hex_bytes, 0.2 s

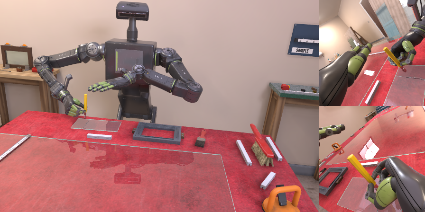R -330 525 1263, 89 45 -4, -4 -2 -100, 3, tips 18 34 106, 19 58 108, 6 45 63, -10 43 56, -22 41 51. L -237 450 1257, -36 88 -30, 68 47 57, 29, tips 55 -104 75, 27 -143 97, 5 -153 102, -18 -145 97, -40 -124 84. Base. Camera 593, 2 35 94, 100 -7 0

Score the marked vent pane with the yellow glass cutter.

80187F8087C0827808FFF8008008008008008008008008008008008008008008008547248AF7FB85B8B1B1B800800800800800800800800800800800800800800800800800800
